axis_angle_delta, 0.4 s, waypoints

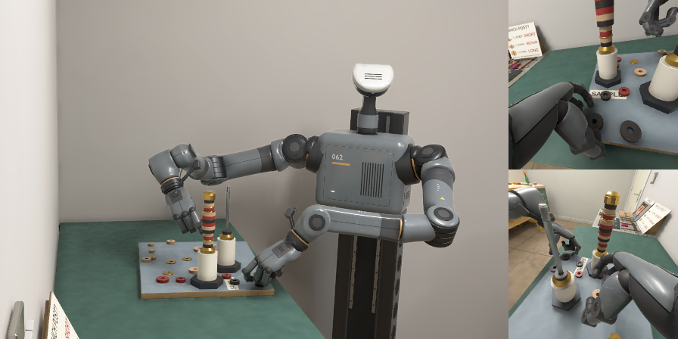R 551 -325 123, -31 37 -88, 85 52 -8, 23, tips 17 20 107, 26 73 109, 6 45 72, -13 41 64. L 591 -116 30, -25 -35 -90, -89 45 7, 28, tips 17 -16 108, 27 -77 109, 6 -44 75, -13 -40 67. Camera 2174 550 648, -90 -40 -18, -41 91 4

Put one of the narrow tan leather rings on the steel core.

right position: 2.8 -14.2 -7.7; rotation: -0.41 -0.36 -0.84 5.4; gripper: 2.3; thumb: 0.0 0.0 0.0; index: 0.0 0.0 0.0; middle: 0.0 -0.1 0.2; ring: 0.0 0.0 0.3
left position: 0.0 0.0 0.0; gripper: 2.8; thumb: 0.0 0.1 0.0; index: 0.0 0.0 0.0; middle: 0.0 0.0 0.0; ring: 0.0 0.0 0.0
